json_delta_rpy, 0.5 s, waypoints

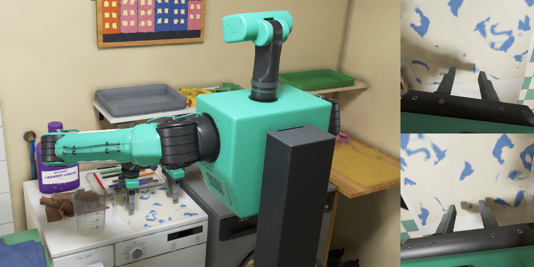R 559 20 40, 0 1 -100, 100 1 0, 45. L 554 199 40, 1 1 -100, -97 22 -1, 45. Base. Camera -952 776 991, 80 -46 -38, -48 -88 5

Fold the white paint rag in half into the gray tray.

{"right": {"position": {"x": -0.2, "y": -0.3, "z": -7.1}, "rotation": {"roll": 0.1, "pitch": -0.1, "yaw": 0.0}}, "left": {"position": {"x": 0.2, "y": -1.3, "z": -8.1}, "rotation": {"roll": 0.0, "pitch": -0.1, "yaw": 0.0}}, "base": {"forward": -0.1, "left": -0.1, "turn_left": 0.0}}
